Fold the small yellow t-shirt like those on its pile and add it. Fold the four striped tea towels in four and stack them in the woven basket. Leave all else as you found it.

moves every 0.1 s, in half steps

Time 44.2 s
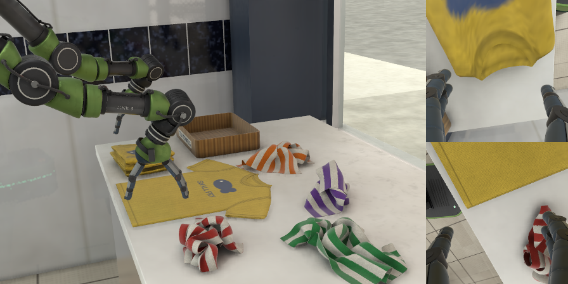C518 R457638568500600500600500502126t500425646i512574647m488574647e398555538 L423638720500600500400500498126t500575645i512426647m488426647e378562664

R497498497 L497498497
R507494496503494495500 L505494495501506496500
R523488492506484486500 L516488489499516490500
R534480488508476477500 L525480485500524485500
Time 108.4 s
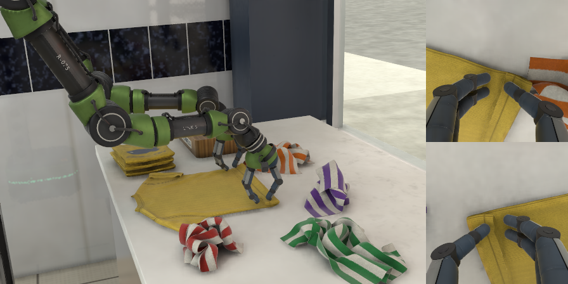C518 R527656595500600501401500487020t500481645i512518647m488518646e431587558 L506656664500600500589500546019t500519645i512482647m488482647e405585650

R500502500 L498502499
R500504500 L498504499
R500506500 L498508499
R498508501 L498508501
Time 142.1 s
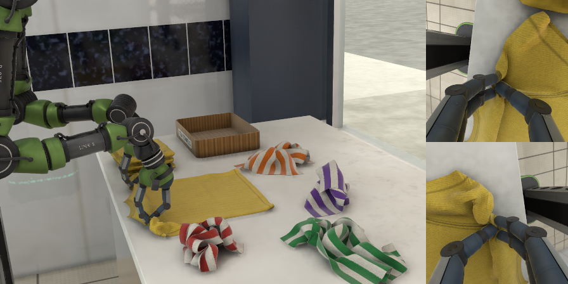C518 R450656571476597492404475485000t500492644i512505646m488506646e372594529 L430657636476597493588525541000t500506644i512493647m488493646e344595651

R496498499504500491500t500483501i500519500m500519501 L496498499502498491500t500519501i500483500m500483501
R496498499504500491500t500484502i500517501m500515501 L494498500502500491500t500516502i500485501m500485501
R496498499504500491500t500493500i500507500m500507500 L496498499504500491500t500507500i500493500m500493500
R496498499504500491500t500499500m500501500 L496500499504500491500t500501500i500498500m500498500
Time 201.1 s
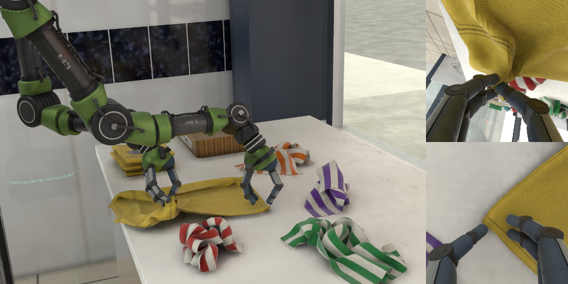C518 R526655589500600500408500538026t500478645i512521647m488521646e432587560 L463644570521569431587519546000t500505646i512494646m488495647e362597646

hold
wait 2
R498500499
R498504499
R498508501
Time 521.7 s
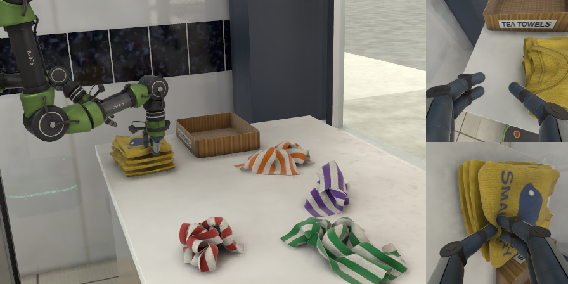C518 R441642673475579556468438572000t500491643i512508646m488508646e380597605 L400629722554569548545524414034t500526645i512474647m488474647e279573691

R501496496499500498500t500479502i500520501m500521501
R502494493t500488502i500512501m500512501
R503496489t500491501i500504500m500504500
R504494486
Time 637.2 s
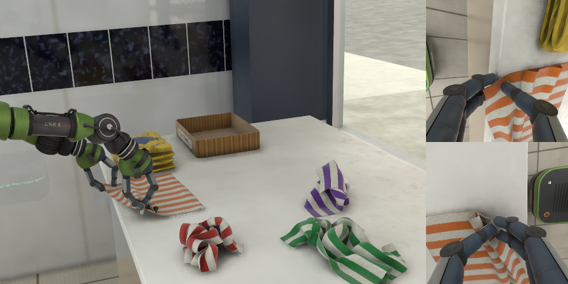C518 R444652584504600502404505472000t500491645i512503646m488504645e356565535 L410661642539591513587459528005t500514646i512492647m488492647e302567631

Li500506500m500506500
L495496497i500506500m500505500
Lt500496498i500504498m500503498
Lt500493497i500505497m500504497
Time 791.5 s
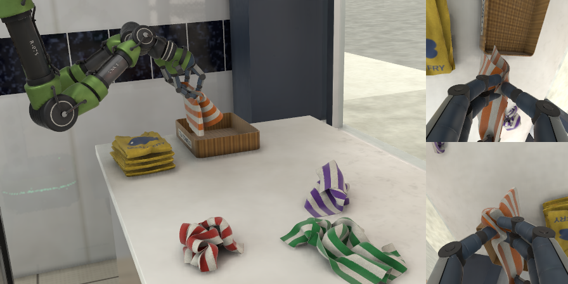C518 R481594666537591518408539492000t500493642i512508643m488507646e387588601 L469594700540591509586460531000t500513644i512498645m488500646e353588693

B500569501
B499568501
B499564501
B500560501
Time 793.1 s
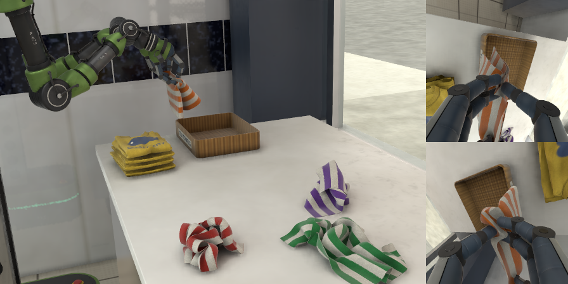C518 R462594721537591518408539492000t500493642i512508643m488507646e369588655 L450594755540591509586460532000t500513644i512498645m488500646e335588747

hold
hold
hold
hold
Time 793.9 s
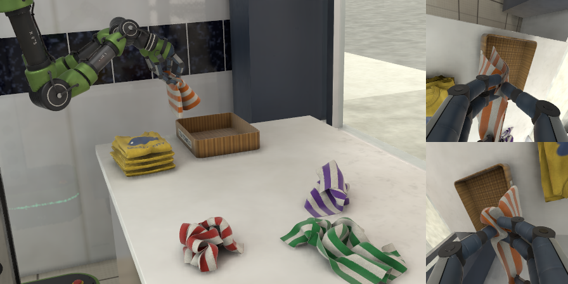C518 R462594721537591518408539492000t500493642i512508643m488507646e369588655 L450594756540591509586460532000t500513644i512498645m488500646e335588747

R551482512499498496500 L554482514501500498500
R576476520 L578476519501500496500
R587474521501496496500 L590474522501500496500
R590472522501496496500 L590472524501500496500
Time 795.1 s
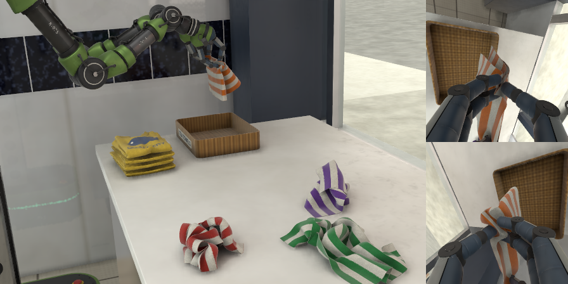C518 R502583731542589519412545487000t500493642i512508643m488507646e396575672 L490583766545589510583454531000t500513644i512498645m488500646e369576750

L534486509
hold
hold
hold
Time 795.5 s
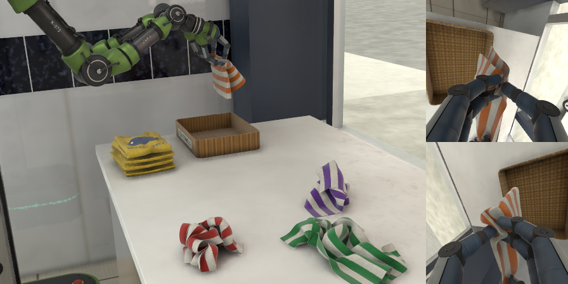C518 R504582732543588520412546487000t500493642i512508643m488507646e399573673 L493582767546588511582453532000t500513644i512498645m488500646e373574750

hold
hold
R499500498 L498502501
R498510499e504508501 L498510501e502510501
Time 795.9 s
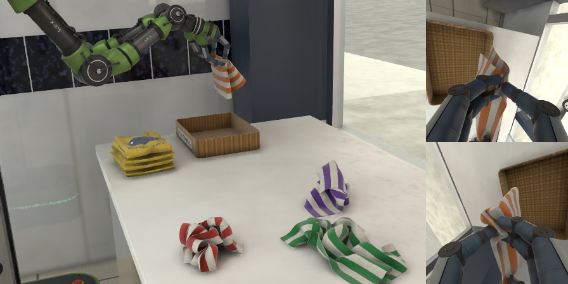C518 R505582732543588520412546487000t500493642i512508643m488507646e399573673 L493582767546588511582453532000t500513644i512498645m488500646e373574750

R498526499e504526501 L496526499e502526501
R498544499e502542501 L496544499e502544501
R498562499e502554499 L498562499e500554500
R498566499e502558499 L498568501e498558501
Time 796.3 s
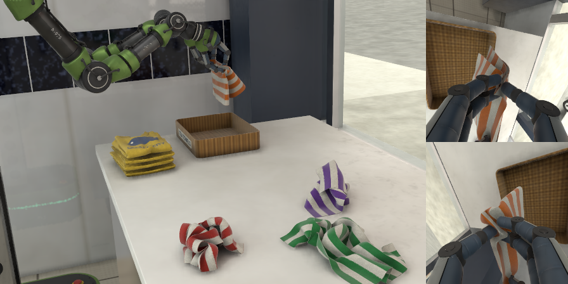C518 R504589732543588520412546487000t500493642i512508643m488507646e399579673 L493589767546588511582453532000t500513644i512498645m488500646e373579750

R498564499e502558499 L498564501e501558502
R498560499e502556501 L498560501e501558502
R498556499e504556501 L498556499e502556501
R498554499e504556501 L498554499e502556501
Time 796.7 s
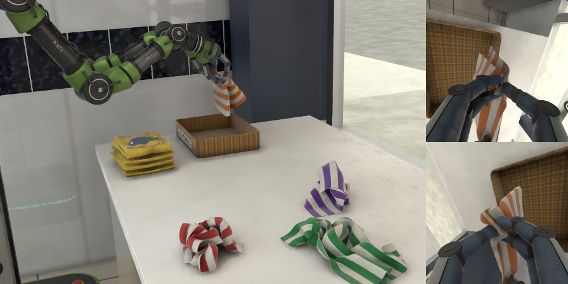C518 R504599732543588520412546487000t500493642i512508643m488507646e398588673 L493599767546588511582453532000t500513644i512498645m488500646e372588750

R498546499e507554502 L498546499e506554500
R498530499e507542504 L498530501e507542502
hold
L498504501
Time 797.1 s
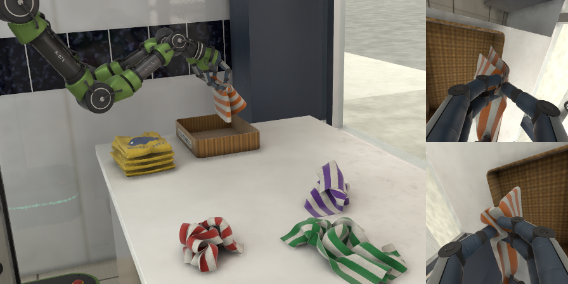C518 R504604732543588520412546487000t500493642i512508643m488507646e399595673 L493604767546588511582453532000t500513644i512498645m488500646e373596750

R498500499
hold
hold
hold
hold
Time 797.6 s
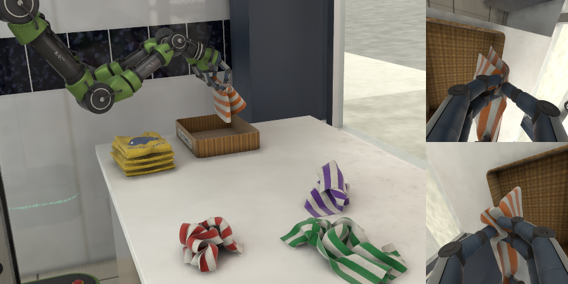C518 R504604732543588520412546487000t500493642i512508643m488507646e399596673 L493604767546588511582453532000t500513644i512498645m488500646e373596750

R516500504 L516500504501500498500
R534500509501500496500 L534500509503500495500
R551500512 L550500515
R558502515502500493500 L559502517502500493500
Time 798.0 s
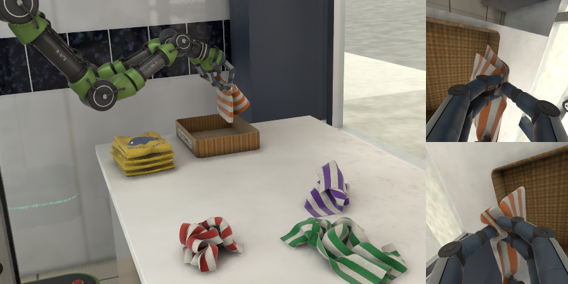C518 R510604734544587520413547487000t500493642i512508643m488507646e401594674 L499605768547587512582452531000t500513644i512498645m488500646e376594751

R561502516502500493500 L561502516502500493500
R558502515504500493500 L559502517504500493500
R558500515504500493500 L558498515504500493500
R558500515504500493500 L556500515504500493500
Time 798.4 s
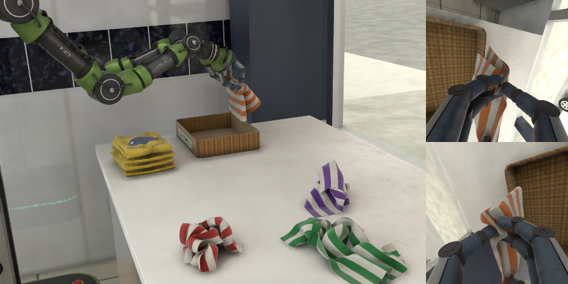C518 R519605736547586521414550488000t500493642i512508643m488507646e407589676 L508605771550585513580448530000t500513644i512498645m488500646e382590752

R556506515502500493500 L556504515502500493500
R556512515502500493500 L555510518502500493500
R552518516502500493500 L553520518502500493500
R551524517 L551524517502500493500
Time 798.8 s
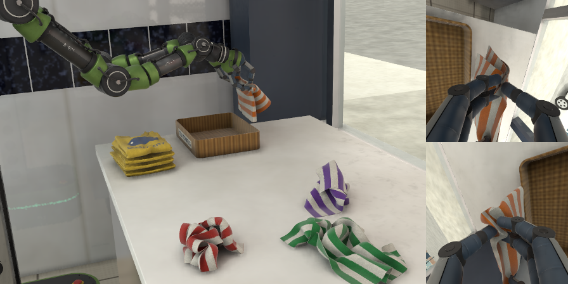C518 R529607739550584522416553488000t500493642i512508643m488507646e412584679 L518607774553584514578445530000t500513644i512498645m488500646e388584753

R551528517503500495500 L551528517502500493500
R546530516503500495500 L546530516
R532538512 L532538512
R516548506 L517546508
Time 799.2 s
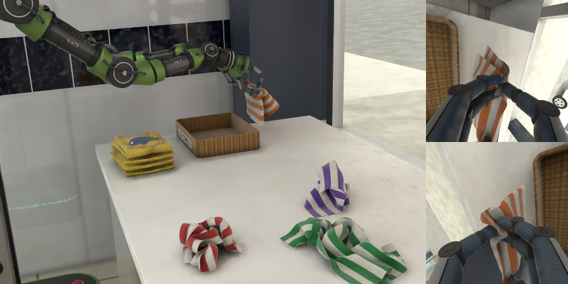C518 R536613742552583523417555489000t500493642i512508643m488507646e418577681 L525613776555582515577444529000t500513644i512498645m488500646e394577754

R500554500500500500500 L501554502500500500500
R493554496 L491554498
R491540496 L491540496
L491522498
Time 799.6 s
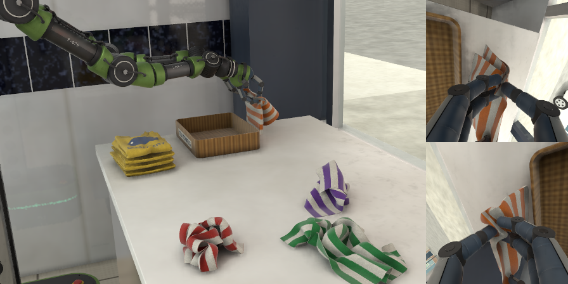C518 R536621742552583523417555489000t500493642i512508643m488507646e418576681 L525621776555583515577444529000t500513644i512498645m488500646e394577754

hold
hold
hold
hold
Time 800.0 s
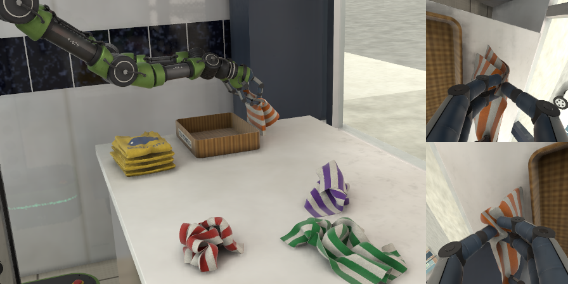C518 R536622742551583523417555489000t500493642i512508643m488506646e418576681 L525621776555583514577444529000t500513644i512498645m488500646e394577754

hold
hold
R495494495 L494494500
R494492493
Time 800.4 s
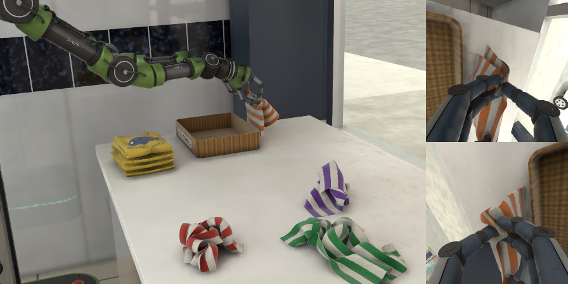C518 R536621741552583523417555489000t500493642i512508643m488507646e418576681 L525621776555583514577444529000t500513644i512498645m488500646e394577754

hold
L494496500
hold
R497498497
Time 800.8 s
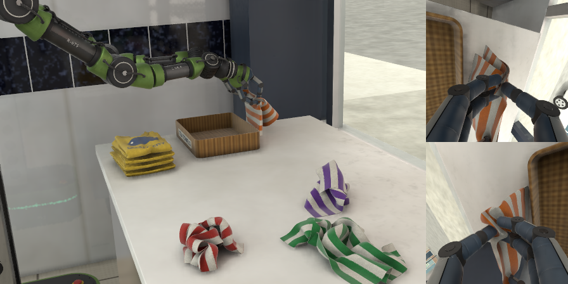C518 R535621741552583523417555489000t500493642i512508643m488507646e418577681 L524621776555583514577444529000t500513644i512498645m488500646e394577754

hold
hold
hold
hold
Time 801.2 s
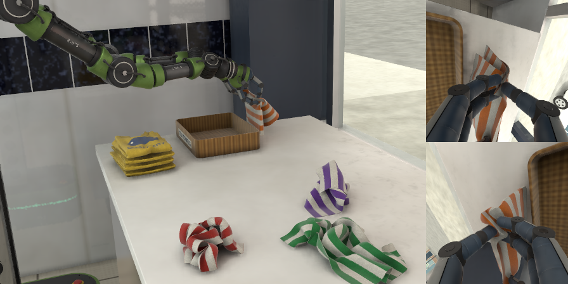C518 R535621741551583523417555489000t500493642i512508643m488507646e418577681 L524621776555583514577444529000t500513644i512498645m488500646e394577754

hold
hold
R486506494499500502500 L484506496499500502500
R474516489497498505500 L473516491497500505500
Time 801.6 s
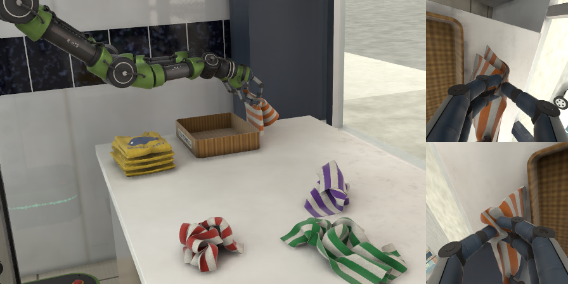C518 R535622741551583522417554489000t500493642i512508643m488507646e418577681 L524622776554583514578444530000t500513644i512498645m488500646e394577754

R463526486498498507500 L461526488498500507500
R458528485498498507500 L457528487498500507500
R456528485498500507500 L457530487498498507500
R456530485498500507500 L457530487498498507500
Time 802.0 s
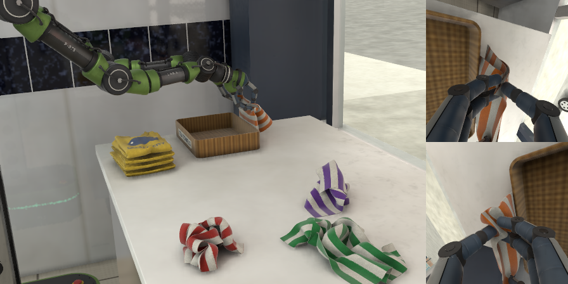C518 R529626739548585522415551487000t500493642i512508643m488507646e414582679 L518626774551585513580448530000t500513644i512498645m488500646e389583753

R458530485498500507500 L457530487498500507500
R458530483498500507500 L456530485498500507500
R458528483496500507500 L456528485498500507500
R456528483496500509500 L456528485496500509500
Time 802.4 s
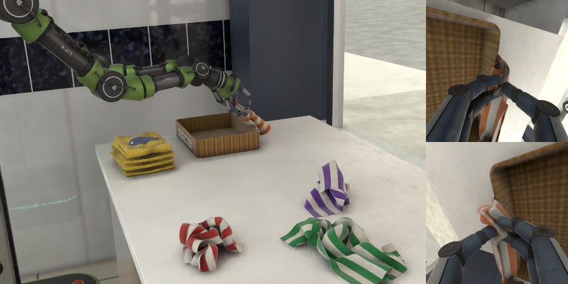C518 R522631736544587520413547487000t500493642i512508643m488507646e409587677 L511631772548587512581451531000t500513644i512498645m488500646e384588752

R456526483496500509500 L456528485496500509500
R456528483496500509500 L456528485496500509500
R458526483496500509500 L456528485496500509500
R456528483497500511500 L456528485497500511500
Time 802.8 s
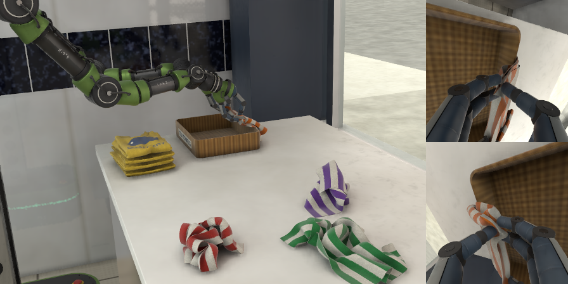C518 R516636734540590519411543486000t500493642i512508643m488507646e405591674 L505636769543590510584456532000t500513644i512498645m488500646e379591752

R456528483497498511500 L456528485497500511500m500518490
R458526485496498509500 L458526485496500509500
R470518488 L468518490498500507500
L479510493
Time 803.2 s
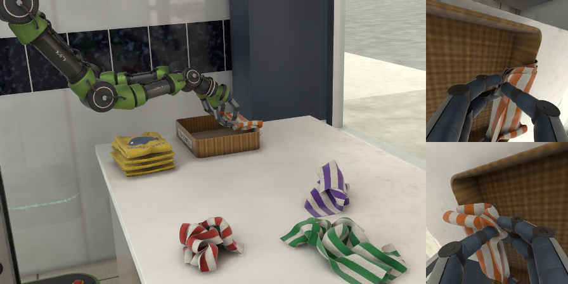C518 R510640732536592518409538484000t500493642i512508643m488507646e401594672 L499640767539592509586460533000t500513644i512498645m488500646e375595751

R491504496499500502500
hold
hold
L498498501
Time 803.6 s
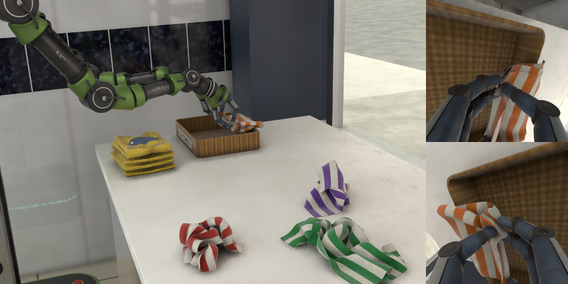C518 R509641732535592517409537484000t500493642i512508643m488507646e401595672 L498640767538592508586461533000t500513644i512498645m488500646e375595751

hold
hold
hold
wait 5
R488504495499500502500 L489504497499500504500
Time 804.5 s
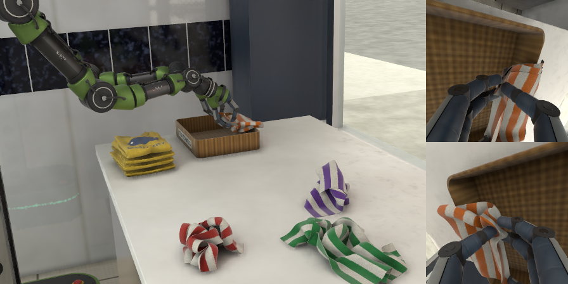C518 R509641732535592517409537484000t500493642i512508643m488507646e401595672 L498640767538592508586461533000t500513644i512498645m488500646e375595751

R479510491498498507500 L479512493498500507500
R472516489496498509500 L473518491496502509500
R470518488496498509500 L468520490495502512500
R468520488497498511500 L468520490495502512500
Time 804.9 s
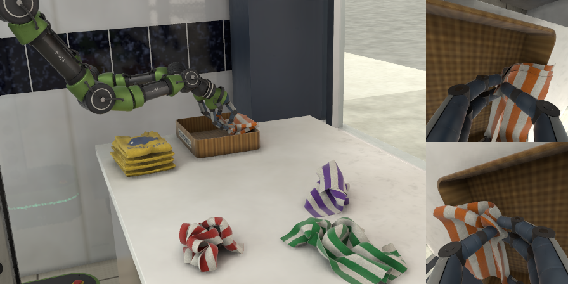C518 R506643731531594516407534483000t500493642i512508643m488507646e400596671 L495643766535594507588465533000t500513644i512498645m488500646e374596751

R468520488497498511500 L468520490495500512500
R468520490497496511500 L468522488497500511500
R468520488494496510500 L468522488497500511500
R468522488495496512500 L468522488496500514500
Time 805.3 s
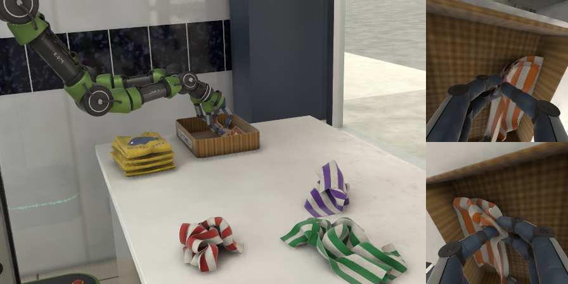C518 R501646729525596515406528481000t500493642i512508643m488507646e398597670 L490646764529596505590471533000t500513644i512498645m488500646e372597750

R470524488493496512500 L468522490496500514500
R472524489494496514500 L470522490496502514500
R472526489494496514500 L471524492496502514500
R473526491494494514500 L473526491494502516500
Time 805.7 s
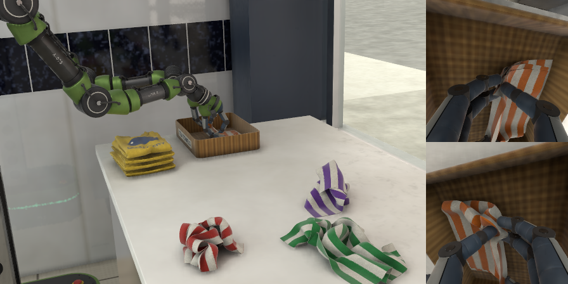C518 R497650728518598512405521478000t500493642i512508643m488507646e397598670 L486650763522598502592479533000t500513644i512498645m488500646e371598750

R473524491496494514500 L473524493494500516500
R479516493497496511500 L479518493
R488508495498498507500
hold
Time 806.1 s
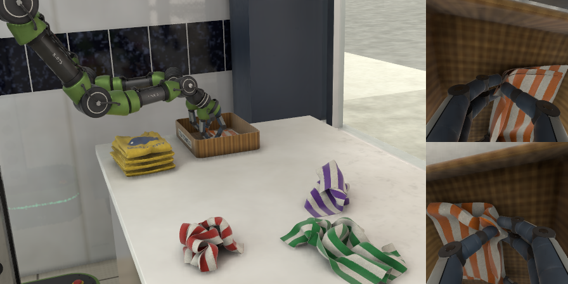C518 R493654727512599510404514475000t500493642i512508643m488507646e397598670 L482654762515599500593486533000t500513644i512498645m488500646e371598750

hold
hold
R496504495499498502500 L494504502499500504500
R494510493497496505500 L492508502498500507500
R493510491498496507500 L492508502498500507500
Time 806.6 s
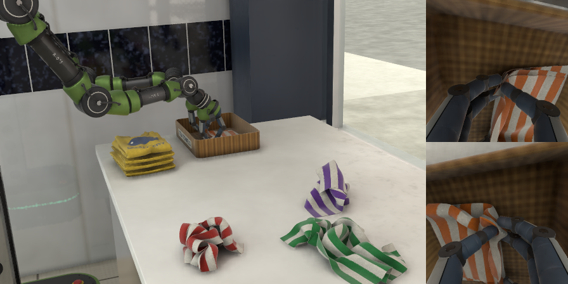C518 R493654726510599509404512474000t500493642i512508643m488507646e397598670 L482654762513599499594488533000t500513644i512498645m488499646e371597750

hold
L497502503
hold
hold
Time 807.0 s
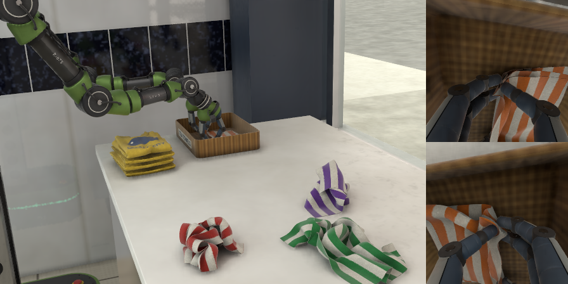C518 R493655726508599509404510473000t500493642i512508643m488507646e398597670 L481655762512599498594490533000t500513644i512498645m488499646e372597751

hold
R501500496498500501500 L499500502501500502500
R503500495496500501500t500511494i500495498m500488494 L499500504t500485493i500509494m500511493
Rt500495500i500507501m500504499 L499498504501500504500t500499498i500493499m500494498
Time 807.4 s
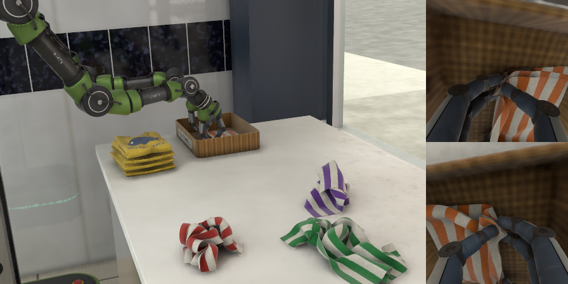C518 R493655726508599509404510473000t500493642i512508644m488507646e398597670 L482655762511599498594490533000t500513644i512498645m488499647e372597751

R503500497497500503500t500482503i500517503m500517501 L499498504t500511502i500481501m500484500
R501498498t500479504i500519503m500520501 L499496504501500504500t500514502i500479501m500478500
R502494499499498502500t500480503m500519501 L501494502t500515503i500480501m500478501
R500494500499498502500t500491501i500507501m500509500 L502492499499500502500t500507501i500490500m500487500
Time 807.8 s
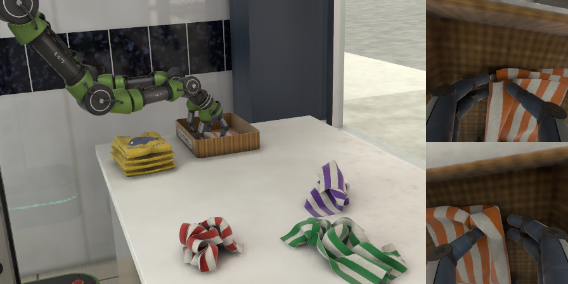C518 R494655725506600507404508473034t500474646i512525646m488525647e400596670 L482655762509600498594492533028t500524645i512478646m488480646e373596751

R501494502499500502500t500498500i500502500m500503500 L502492499499500502500t500502500i500497500m500495500
R502494501499500502500 L502494499499500502500
R502494501499500502500m500499500 L502494501499500502500
R502494501499500504500 L502496501499500502500
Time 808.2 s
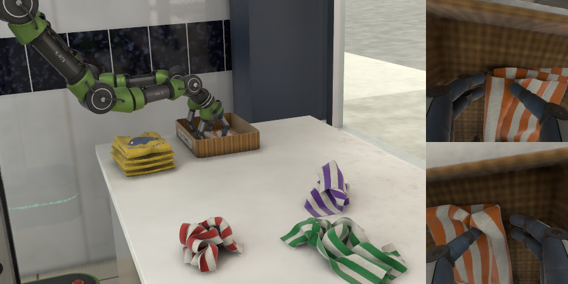C518 R494654726505600506404507472039t500472646i512527647m488528647e401595671 L482654763508600498594493533034t500526645i512475646m488474646e375595751

R500492500 L502494499499500502500
R498484499 L498484499
R493474498 L493472496
R488462495 L488462495
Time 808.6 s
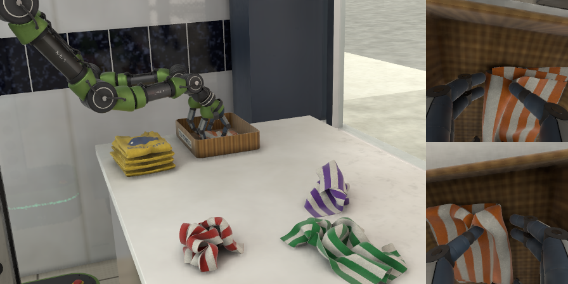C518 R494653726503600506404505472038t500472646i512527647m488527647e402595671 L482653763507600497594495533034t500526645i512475646m488474646e375595751

R484454494 L484454494
R479448493 L481448493
R479442493 L479440493
R479432493 L481432493
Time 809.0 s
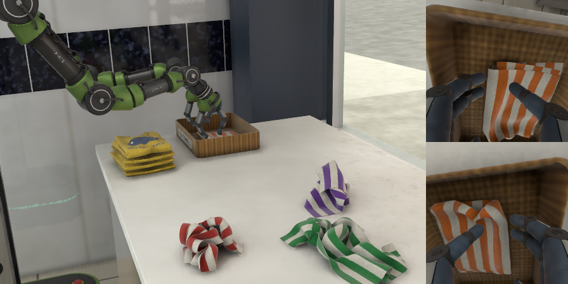C518 R492645725503600506404505472038t500472646i512527647m488527647e399596670 L480645762507600497594494533034t500526645i512475646m488474646e373596751

R482428495 L481430493
R484444496 L486446496
L491468496
hold
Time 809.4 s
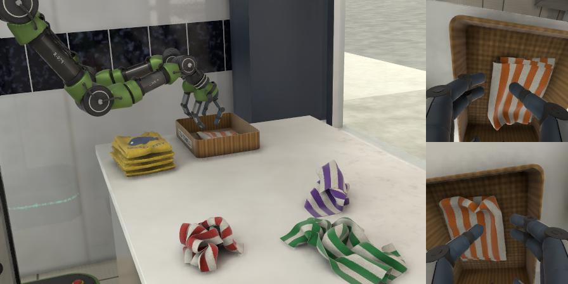C518 R489636724504600506404505472038t500472646i512527647m488527647e399597670 L478636761507600497594494533034t500526645i512475646m488474646e372597751

hold
hold
hold
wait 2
R500500500
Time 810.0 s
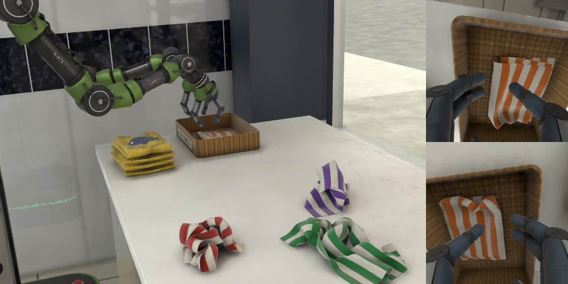C518 R489636724503600506404505472038t500472646i512527647m488527647e399597670 L478636761507600497594495533034t500526645i512475646m488474646e372597751

hold
L500500500
hold
hold
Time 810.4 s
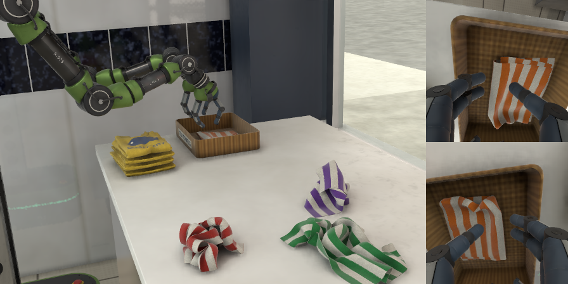C518 R490636724503600506404505472038t500472646i512527647m488527647e399597670 L478636761507600497594495533034t500526645i512475646m488474646e372597751

L498498499
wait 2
R505508509501500502500t500509500i500492500m500491500 L505508503496500501500
R511516518499500502500t500512500i500488500m500488500 L514520504492498502500
R517524524499500504500t500511500m500489500 L521528509488498501500
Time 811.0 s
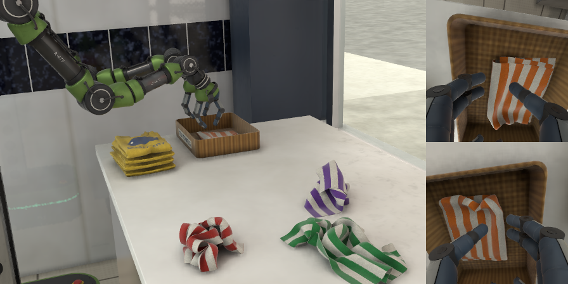C518 R491638726502600506404504472022t500480646i512520647m488519647e400596671 L479638761506600495594496533034t500526645i512475646m488474646e373596751

R518526526499500504500t500507498i500495499m500495499 L523532508486498502500
R518528526499500504500t500503500i500497500m500497500 L524532510485498500500
R518526528499500504500t500506498i500496499m500495499 L521532509485498500500
R517528524t500511496i500491497m500491497 L521532507487498499500
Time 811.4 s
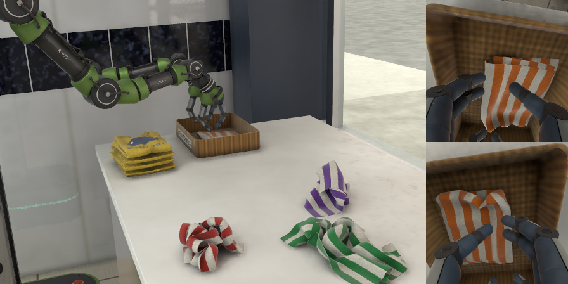C518 R494642730500600505404501472010t500487645i512514646m488514646e404592674 L483643763505599487594499535034t500526645i512475646m488474646e377593753

R516530520499500502500t500499500i500499500m500499500 L518536505490500501500
R515536515501500502500m500502501 L516538504494500500500
R511540509t500493503i500504502 L514540504
R510540506 L511542503
